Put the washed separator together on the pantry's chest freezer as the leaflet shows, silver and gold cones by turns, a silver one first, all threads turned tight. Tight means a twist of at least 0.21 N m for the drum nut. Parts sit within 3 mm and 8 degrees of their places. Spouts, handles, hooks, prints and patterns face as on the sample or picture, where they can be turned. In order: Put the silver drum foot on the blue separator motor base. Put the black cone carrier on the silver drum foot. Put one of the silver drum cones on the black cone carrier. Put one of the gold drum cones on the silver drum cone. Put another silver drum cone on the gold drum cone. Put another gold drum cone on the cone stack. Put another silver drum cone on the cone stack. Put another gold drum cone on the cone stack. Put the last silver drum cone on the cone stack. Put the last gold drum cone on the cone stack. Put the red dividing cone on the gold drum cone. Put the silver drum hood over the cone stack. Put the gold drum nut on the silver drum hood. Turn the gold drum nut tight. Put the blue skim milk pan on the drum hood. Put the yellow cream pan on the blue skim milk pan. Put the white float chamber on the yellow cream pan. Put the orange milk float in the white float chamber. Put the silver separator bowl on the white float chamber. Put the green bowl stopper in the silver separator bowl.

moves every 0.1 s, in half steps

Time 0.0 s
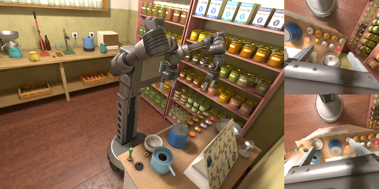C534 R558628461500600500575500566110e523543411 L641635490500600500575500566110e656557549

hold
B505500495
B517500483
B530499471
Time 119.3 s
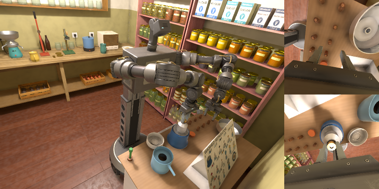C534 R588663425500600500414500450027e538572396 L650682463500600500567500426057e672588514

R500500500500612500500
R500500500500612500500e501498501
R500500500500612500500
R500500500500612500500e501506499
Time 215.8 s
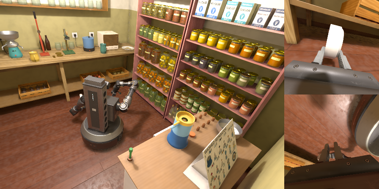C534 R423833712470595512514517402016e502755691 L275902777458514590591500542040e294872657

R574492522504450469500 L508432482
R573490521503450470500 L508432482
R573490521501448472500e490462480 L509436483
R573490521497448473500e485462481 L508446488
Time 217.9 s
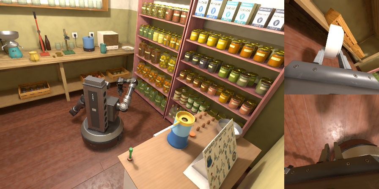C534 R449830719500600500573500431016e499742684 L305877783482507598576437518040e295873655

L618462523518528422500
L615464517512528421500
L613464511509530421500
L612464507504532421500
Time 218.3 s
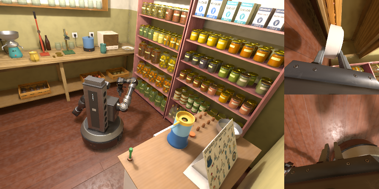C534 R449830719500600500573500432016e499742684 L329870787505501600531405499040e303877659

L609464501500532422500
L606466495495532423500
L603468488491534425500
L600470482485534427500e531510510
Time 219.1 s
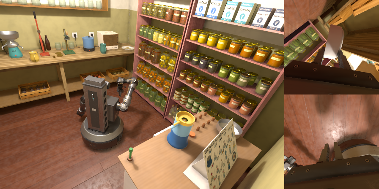C534 R449830719500600500573500431016e499742684 L370857781546492588435429527040e316882664

L581480464465536435500
L577482460459536437500
L571482457458536441500
L567484455455536444500
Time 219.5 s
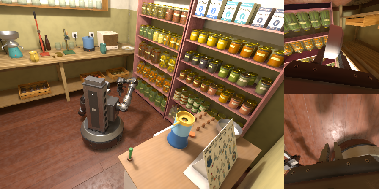C534 R449830719500600500573500431016e499742684 L386853773563490577424474559040e319882666

L563488454450536448500
L558492450446536449500
L555492447443534452500
L549494447441534456500
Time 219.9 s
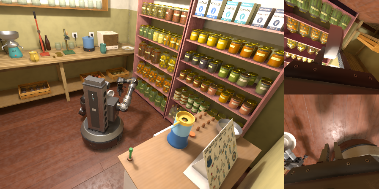C534 R449830719500600500573500431016e499742684 L399851763577491563441526577040e321883668

L545496446438534459500
L539500445437532463500
L535502444432530467500
L530504443429530470500
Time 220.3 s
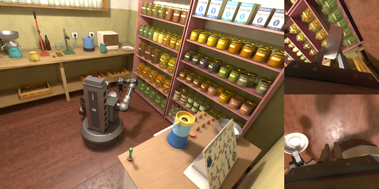C534 R449830719500600500573500431016e499742684 L407851752588494547471571564040e321882669

L527504443429528472500
L521506446430526477500
L515506451436522483500
L512504460447518486500
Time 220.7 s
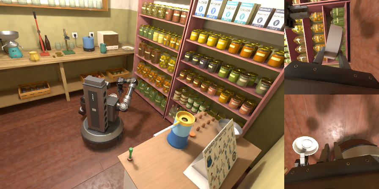C534 R449830719500600500573500431016e499742684 L412852740595498532494597524040e319881670

L507504469458514489500
L505504479469510493500
L502502487482506498500
L500500494492502500500
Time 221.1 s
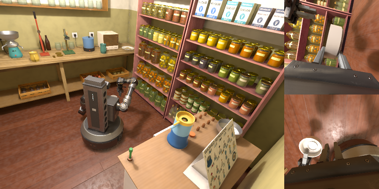C534 R449830719500600500573500431016e499742684 L413853735597500525500600501040e318881670

hold
hold
R481504503
R461512508
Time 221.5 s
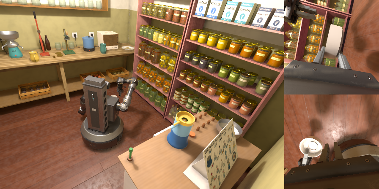C534 R448830719500600500573500431016e498743685 L413853735597501525499600500040e318881670

R443524514
R436536515
R440546514
R456550511
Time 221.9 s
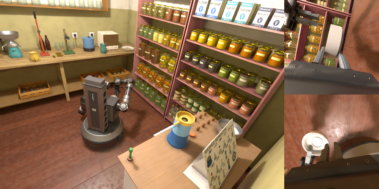C534 R436837722500600500573499432016e486748691 L413853735597501525499600500040e318881670

R473550509
R487544504 L501498499500500497500
R494538503e494520511
R497536500e498518510 L500500500
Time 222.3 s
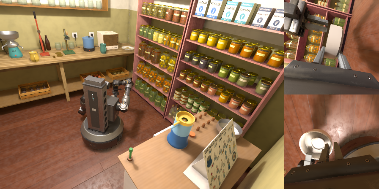C534 R432846723500600500573500431016e483754695 L413853735597500525500600500040e318881670

R500534500e500518508
R501530499
R500518500
hold
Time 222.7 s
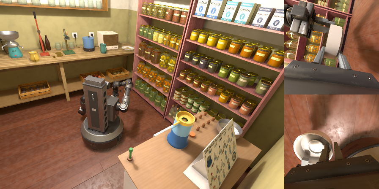C534 R432852723500600500573500432016e482758696 L413853735597500525500600500040e318881670

hold
R500498500500500500494
hold
R500500500500500500494
hold
R500500500500500500497
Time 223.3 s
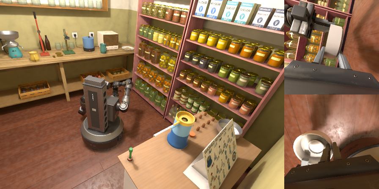C534 R432852723500600500573500432010e482758696 L413853735597500525500600500040e318881670

hold
R500500500501500501497
R500500500501500501497
R500500500500500500500
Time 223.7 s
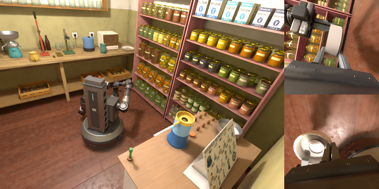C534 R432852723500600500573501431004e483758696 L413853735597500525500600500040e318881670

hold
R500498500500500500504
hold
hold
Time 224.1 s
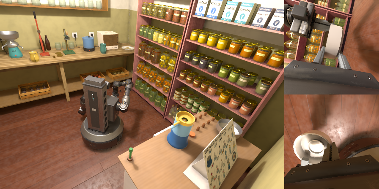C534 R432852723500600500573500432004e483758696 L413853735597499525501600500040e318881670

R500500500
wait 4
L500500500500500500517
hold
hold
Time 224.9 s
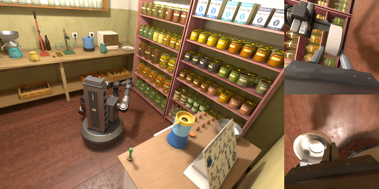C534 R432852723500600500573500432004e483758696 L413853735597500525501600500057e318881670

hold
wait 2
L489498497
L471498491
L454500488
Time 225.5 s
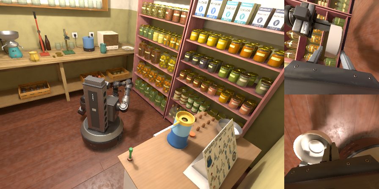C534 R432852723500600500573500432004e482758696 L410853734597500525500600500057e316880669

L445500487
L439500498
L433500515
L425500530
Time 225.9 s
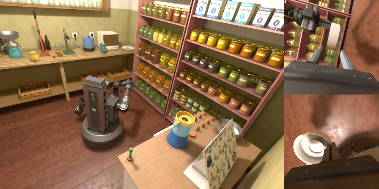C534 R432852723500600500573500432004e483758696 L398853734597500525500600500057e306877665

L419500539e454472509
L425500536e461472511
L443498527e470478508
L464498517e481484506
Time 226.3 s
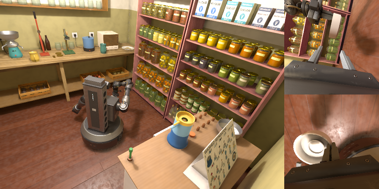C534 R432852723500600500573500432004e482758696 L383853741597499525501600500057e298872667

hold
L497500503
hold
hold
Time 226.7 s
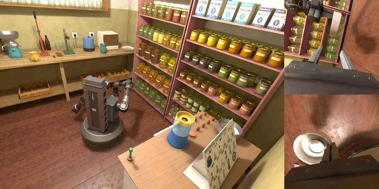C534 R432852723500600500573500432004e483758696 L381853742597499525501600500057e297871667

R516490491
R536480481500502500500
R558466469
R570458461500502500500
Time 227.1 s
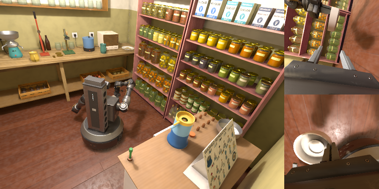C534 R440848719500600500572500431004e490755694 L381853742597499525501600500057e297871667

R578454458500504500500
R580454457
R580456457e578462449
R580456457499502499500
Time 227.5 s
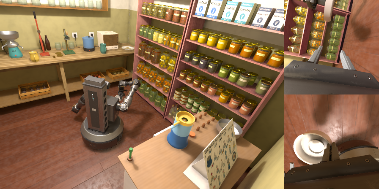C534 R457838710500600501571501430004e507747685 L381853742597499525501600500057e297871667

R578456458499504499500
R573458461500504500500
R558466469
R541478476
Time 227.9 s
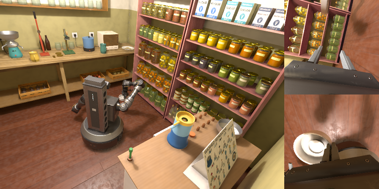C534 R470831703500600501569501428004e521742673 L381853742597499525501600500057e297871667

R520490487
R507494496
hold
R500500500500502500500
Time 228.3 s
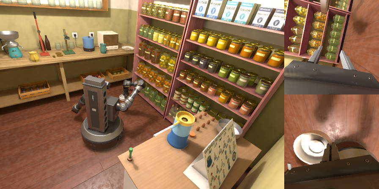C534 R472830702500600500569500428004e523742671 L381853742597499525501600500057e297871667

R500500500
hold
hold
L506498497501502501500
L517496495503504503500
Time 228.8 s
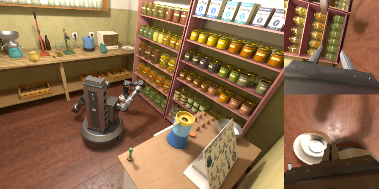C534 R472830702500600500569500427004e523742671 L382853742597500524500600501057e297871667

L530496494507508505500
L543494491511512506500
L553492487514516506500e509490543
L562492482517520509500e510484550
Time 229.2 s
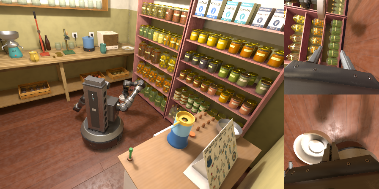C534 R472830702500600500569500427004e523742671 L392852740599503515496600509057e299870674

L568494476519524512500e514480557
L572494470522526512500e520476563
L574498465525528515500e521472568
L573500461529530517500e521464573
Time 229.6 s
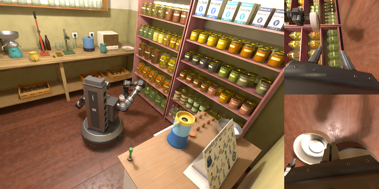C534 R472830702500600500569500427004e523742671 L407851733599511497490596527057e303865686

L570506458532532520500e520456576
L563512456534534523500e522448578
L553520454537536523500e523440579
L540528455540538526500e523432576
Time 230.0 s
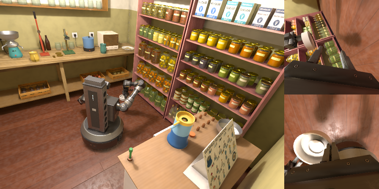C534 R472830702500600500569500427004e523742671 L419854724593530478486584553057e308855702

L527536459540538529500e521426573
L511540468541536530500e519418569
L497546476542536532500e517414563
L479548486541536533500e516410556
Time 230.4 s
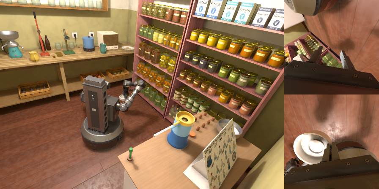C534 R472830702500600500569500427004e523742671 L421863718577556469487560579057e312839716

L465550497539534534500e515410549
L449550509538532536500e512404543
L437546520538530536500e508402536
L424540529535528536500e503404527
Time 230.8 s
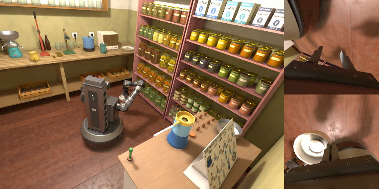C534 R472830702500600500569500427004e523742671 L410873720553581473495534594057e314820725

L415532537532526536500e502408520
L410524541529522535500e502414514
L409516545527520532500e502418511
L409508545524518532500e500422506
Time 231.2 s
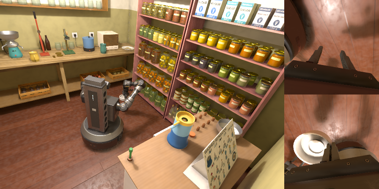C534 R472830702500600500569500427004e523742671 L391878729528595485505514599057e313802728

L410500544520516531500e501424501
L416496538517512528500e496434498
L423492537516510523500e496442496
L432492529513508520500e497454494
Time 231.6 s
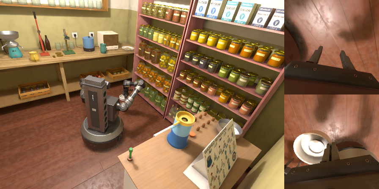C534 R472830702500600500569500427004e523742671 L374877737509599495512504599057e313788727

L444490524510506517500e497462494
L455490519508504515500e499472496
L468492515504504510500e500480497
L483494508503502506500e501490499
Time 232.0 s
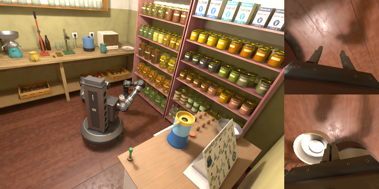C534 R472830702500600500569500427004e523742671 L366875741501600500515500599057e312782726

Le503496500
hold
L500500500
hold
hold
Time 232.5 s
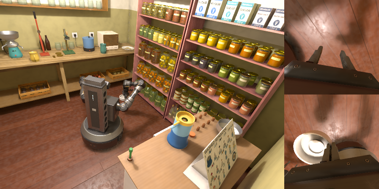C534 R472830702500600500569500427004e523742671 L365875741500600500515500599057e312781726

R500498500 L500498500
R500494500 L500494500
R500486500e497482497 L500486500e500486500
R500478500e499474499 L500478500e501476501
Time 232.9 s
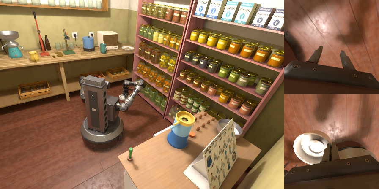C534 R472828702500600500569500427004e523741670 L365873741500600500515500599057e312780726

R500472500e500470500 L500472500e501470501
R500468500e500468500 L500468500e500466500
R500460500e500462500 L500460500e500462500
R500452500e500454497 L500452500e500456500
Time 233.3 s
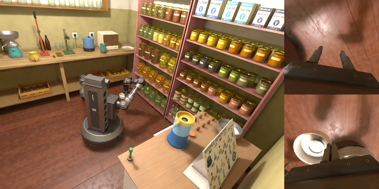C534 R472820702500600500569500427004e523733670 L365865741500600500515500599057e312773726

R500448500e500452497 L500448500e500452500
R500446500e499450496 L500446500e499450499
R500448500e500452497 L500450500e500452500
R500454500e500456500 L500456500e500454500
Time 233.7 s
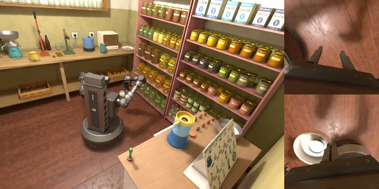C534 R472810702500600500569500427004e523723670 L365855741500600500515500599057e312763726

R500458500e501458501 L500460500e501458501
R500454500e500456500 L500454500e500456500
R500452500e500454497 L500452500e500454500
R500456500e500458500 L500456500e500456500
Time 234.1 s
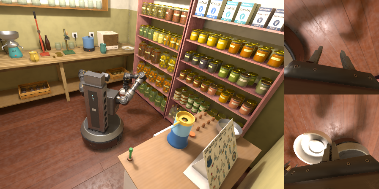C534 R472800702500600500569500427004e523714670 L365845741500600500515500599057e312754726

R500458500e500458500 L500458500e500458500
R500458500e500458500 L500460500e500458500
R500458500e500458500 L500460500e500460500
R500460500e500458500 L500460500e500460500
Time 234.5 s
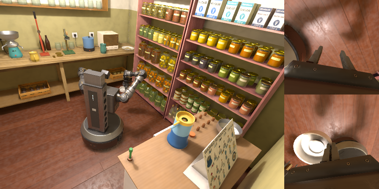C534 R472792702500600500569500427004e523705670 L365837741500600500515500599057e312745726

R500460500e500458500 L501458499e500458500
R500456500e501458499 L500456500e500456500
R500454500e501456499 L500454500e500456500
R500456500e500456500 L500458500e500458500
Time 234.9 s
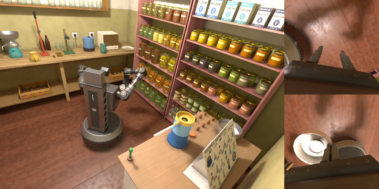C534 R472783702500600500569500427004e523696670 L365828741500600500515500599057e312736726

R500458500e500458500 L500458500e500458500
R499458499e500460500 L500458500e500458500
R499458499e500460500 L500458500e500458500
R500458500e500458500 L499460499e500460500
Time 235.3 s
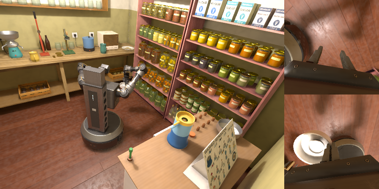C534 R472774702500600500569500427004e523688670 L365819741500600500515500599057e312727726

R500458500e500458500 L500460500e500460500
R500460500e500458500 L500460500e500460500
R500456500e501458499 L500456500e500456500
R500456500e501458499 L500456500e500458500
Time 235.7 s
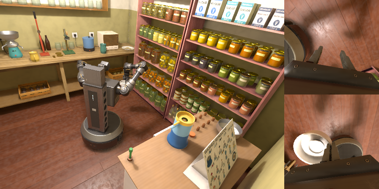C534 R472766702500600500569500427004e523679670 L365811741500600500515500599057e312719726

R500458500e501460501 L500458500e500460500
R500460500e501458501 L500460500e500458500
R500456500e500456500 L500458500e500456500
R501456499e501456499 L501456499e500456500
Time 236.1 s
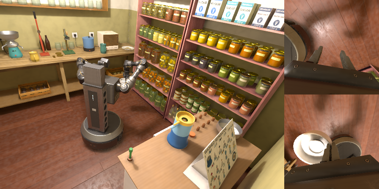C534 R472757702500600500569500427004e523670670 L365802741500600500515500599057e312710726

R500454500e501456499 L501454499e500456500
R500456500e500456500 L500456500e500456500
R500456500e500456500 L500456500e500456500
R500454500e500456500 L500456500e500456500
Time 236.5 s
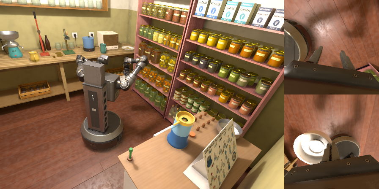C534 R472748702500600500569500427004e523661670 L365793741500600500515500599057e312701726

R500454500e500456500 L500454500e500456500
R500454500e500454500 L500454500e500454500
R500456500e500454500 L499454499e500454500
R499458499e500456500 L499458499e500456500
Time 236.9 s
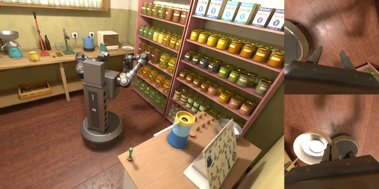C534 R472738702500600500569500427004e523652670 L365783741500600500515500599057e312691726

R499464499e501460501 L500464500e500462500
R500470500e501466504 L500470500e501466501
R500476500e503474503 L500478500e501474501
R500484500e501484501 L500484500
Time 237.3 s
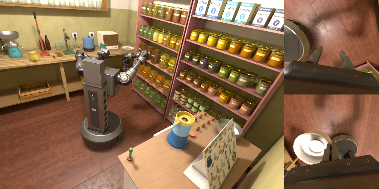C534 R472733702500600500569500427004e523645671 L365778741500600500515500599057e312684726

R500490500
hold
hold
R500498500
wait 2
L500498500
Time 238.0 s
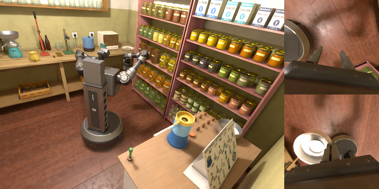C534 R472732702500600500569500427004e523644671 L365777741500600500515500599057e312683726

R500494500 L500494500
R500488500e500488500 L500488500e500490500
R500480500e500480500 L500482500e500482500
R499474499e501474501 L500474500e501474501
